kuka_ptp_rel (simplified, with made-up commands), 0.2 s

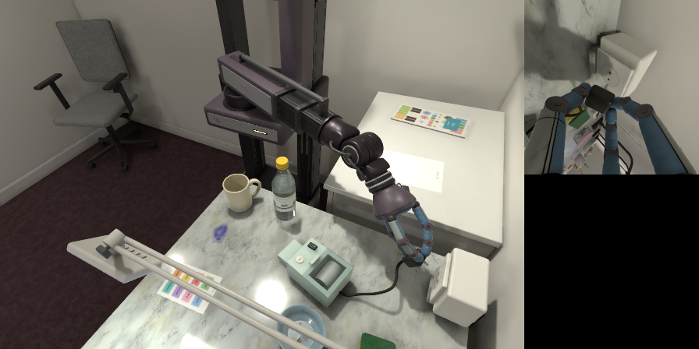R joints -64 65 59 -6 -35 9, 399 683 121, 41 71 -57, 31 47 82, 30, tips 0 -43 153, 4 6 148, -16 8 149. Torso joints 530. Camera 813 602 681, -58 -43 -69, -51 85 -10

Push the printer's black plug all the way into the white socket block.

PTP_REL {A1 1.64, A2 -0.4, A3 -0.4, A4 8.34, A5 1.09, A6 -8.14}
GRIP(15.0)
